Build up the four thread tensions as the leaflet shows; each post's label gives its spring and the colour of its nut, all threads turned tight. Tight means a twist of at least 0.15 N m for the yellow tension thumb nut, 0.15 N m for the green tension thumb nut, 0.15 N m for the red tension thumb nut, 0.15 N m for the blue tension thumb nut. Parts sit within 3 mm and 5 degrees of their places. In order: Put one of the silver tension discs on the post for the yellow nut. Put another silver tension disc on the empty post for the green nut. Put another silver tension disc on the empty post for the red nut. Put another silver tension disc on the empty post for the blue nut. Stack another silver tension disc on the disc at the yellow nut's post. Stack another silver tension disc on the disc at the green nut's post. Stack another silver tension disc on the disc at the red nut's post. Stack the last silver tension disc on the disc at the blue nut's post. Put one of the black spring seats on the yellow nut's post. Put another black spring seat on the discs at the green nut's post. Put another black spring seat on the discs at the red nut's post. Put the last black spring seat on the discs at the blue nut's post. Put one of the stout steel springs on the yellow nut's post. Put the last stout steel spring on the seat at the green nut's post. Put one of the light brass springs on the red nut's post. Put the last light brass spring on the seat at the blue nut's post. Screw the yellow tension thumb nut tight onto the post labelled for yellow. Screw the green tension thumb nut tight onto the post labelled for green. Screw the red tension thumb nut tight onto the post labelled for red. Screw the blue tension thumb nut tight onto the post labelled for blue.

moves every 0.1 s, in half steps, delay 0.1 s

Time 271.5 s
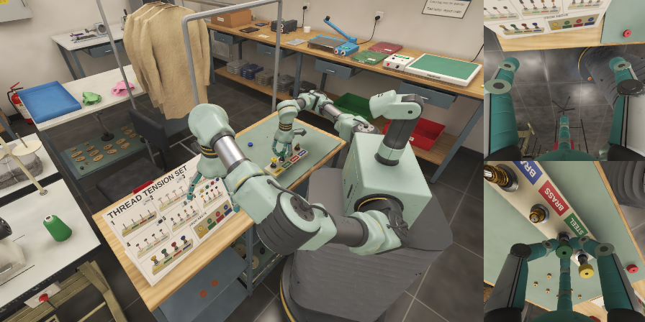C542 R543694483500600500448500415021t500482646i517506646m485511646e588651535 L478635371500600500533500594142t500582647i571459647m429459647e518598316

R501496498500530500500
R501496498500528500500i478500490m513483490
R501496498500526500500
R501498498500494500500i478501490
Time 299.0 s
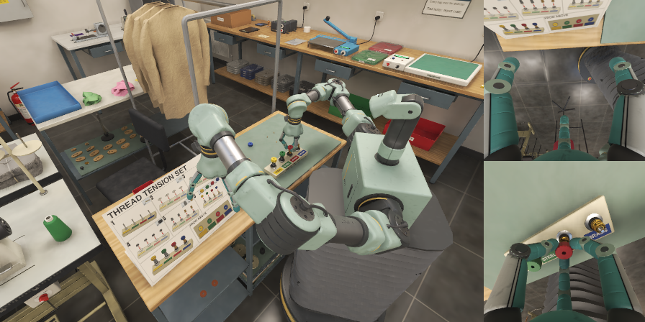C542 R555694495500600500588500453022t500481645i517508646m484509646e610639538 L478635371500600500533500594142t500582647i571459647m429459647e518597316

R501496498500648500500
R501496498500648500500i487495494
R501496498500648500500e498502501
R502496499500648500500
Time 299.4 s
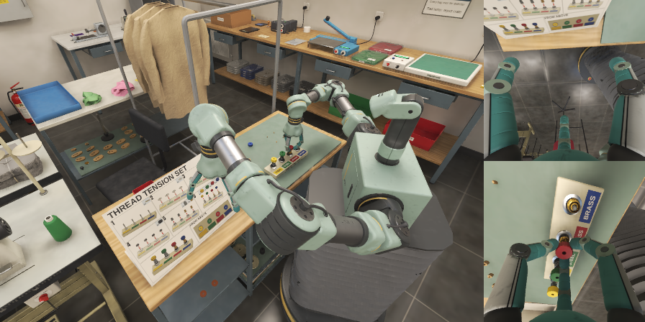C542 R555694495500600500525500403022t500481645i517509646m484510646e610640539 L478635371500600500533500594142t500582647i571459647m429459647e518597316

R502496499500648500500
R502496499500648500500
R502496499498648499500
R502496499498648499500
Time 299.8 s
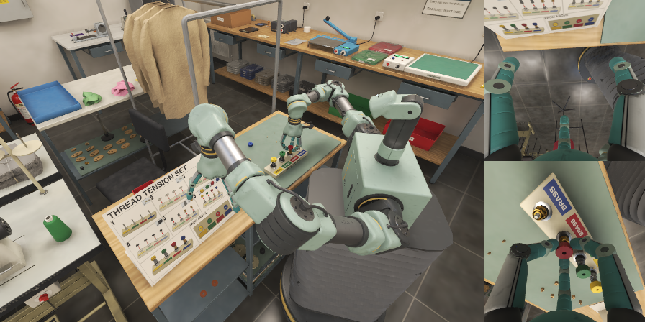C542 R555694494500600500446500416022t500481645i517509646m484510646e609641539 L478635371500600500533500594142t500582647i571459647m429459647e518598316

R502494499500640500500
R502494499500602500500e494498498
R501496498500558500500
hold
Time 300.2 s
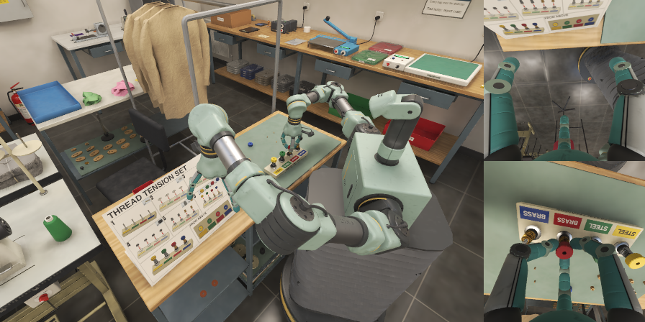C542 R555694494500600500407500464022t500481645i517509646m484510646e609642539 L478635371500600500533500594142t500582647i571459647m429459647e518597316

R502496499
hold
hold
R502494499500496500500t500504498i493497497m506496497
R502494499500484500500t500501500i499500500m501500500
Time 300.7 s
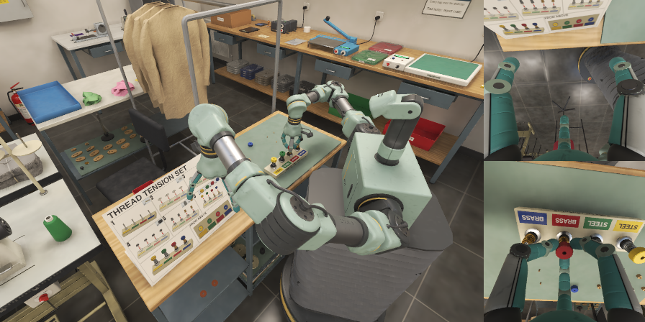C542 R555694494500600500406500466022t500481645i517509646m484510646e609642539 L478635371500600500533500594142t500582647i571459647m429459647e518598316

R502496499500448500500t500498500i501501500m499501500
R502496499502406501500t500497500i502501500m498501500
R501496498502374501500t500496500i503501500m497502500
R501496498502358501500i503501500
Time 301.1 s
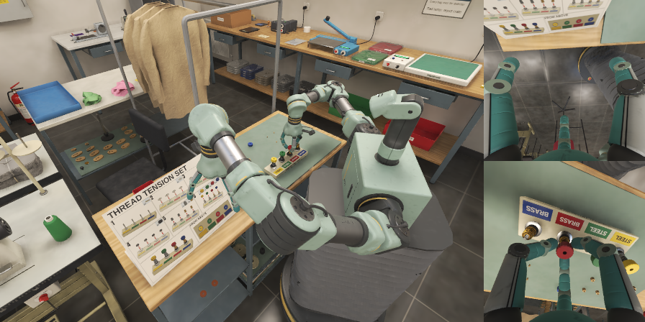C542 R555693495500600500427500432028t500478646i519511647m481511646e609641539 L478635371500600500533500594142t500582647i571459647m429459647e518598316

R501498498500354500500t500499500
R501498498500352500500t500499500i502501500m498501500
R502498499500352500500t500498501e497488497
R502498499500352500500i501501500
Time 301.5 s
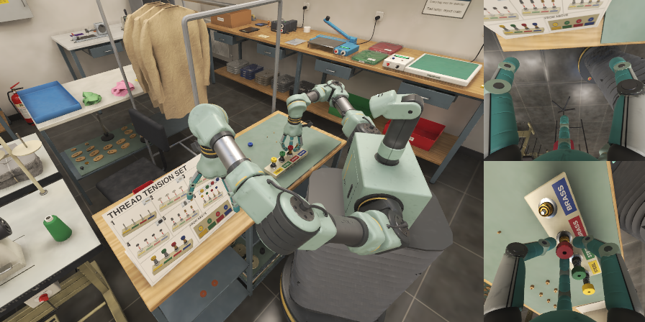C542 R555693495500600500500500400032t500476646i522512647m479513646e610641539 L478635371500600500533500594142t500582647i571459647m429459647e518598316

R503498497500352500500i501501500m499500500
R501496496500354500500t500499500
R501496498502354501500m499500500
R501496498501352502500
